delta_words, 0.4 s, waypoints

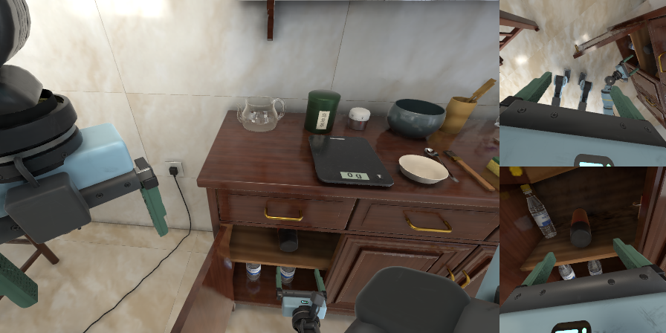R 149 676 359, 5 17 98, 100 1 -5, 108. L -152 204 130, 0 100 0, 79 0 61, 110. Camera 756, 0 59 81, 100 0 0

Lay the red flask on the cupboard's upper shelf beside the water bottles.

R left 1 down 2 away 1 L right 0
